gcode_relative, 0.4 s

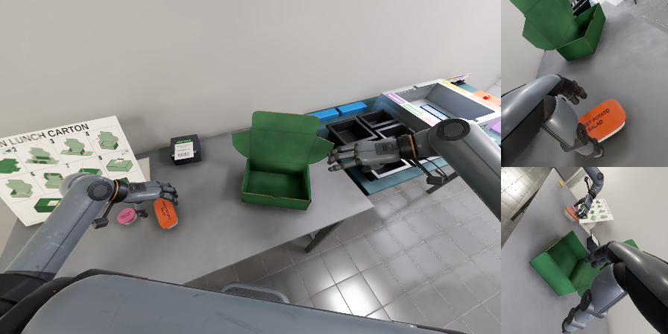R 517 -249 992, 30 22 -93, -13 97 19, 96, tips 17 -13 122, 29 105 124, 6 107 124, -18 107 121. L 349 353 877, 0 1 -100, -65 76 1, 84, tips 16 4 124, 28 -97 125, 6 -97 124, -17 -97 121. Base. Head 8 52. Camera 124 11 1445, 61 9 -79, 14 -99 0

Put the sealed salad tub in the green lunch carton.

T2 G91 G1 X0.0 Y0.0 Z-13.0 A0.0 B0.0 C0.0 S73.3
T2 M100 (thumb) -0.1 -7.4 0.0
T2 M100 (index) -1.3 8.6 0.0
T2 M100 (middle) 0.0 8.4 -0.5
T2 M100 (ring) 0.2 6.7 0.0
